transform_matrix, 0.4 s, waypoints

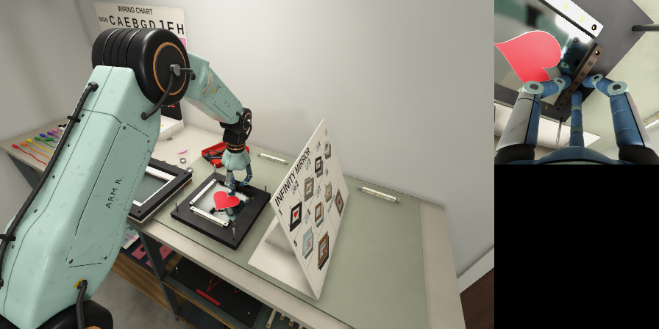R 469 -254 890, -1 0 -100, 84 -54 -1, 20, tips 0 -18 146, 16 9 146, -16 9 147. Base. Camera -139 -235 1445, 79 -7 -61, -7 -100 3
matrix: 0.536 0.844 -0.012 0.469 0.844 -0.536 -0.002 -0.254 -0.008 -0.009 -1.000 0.890; gripper: 0.020; thumb: 0.000 -0.018 0.146; index: 0.016 0.009 0.146; middle: -0.016 0.009 0.147
base: 0.000 0.000 0.000

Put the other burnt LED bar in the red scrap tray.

matrix: 0.536 0.844 -0.011 0.470 0.844 -0.536 -0.003 -0.254 -0.008 -0.007 -1.000 0.889; gripper: 0.014; thumb: 0.000 -0.019 0.147; index: 0.010 0.006 0.147; middle: -0.013 0.007 0.146
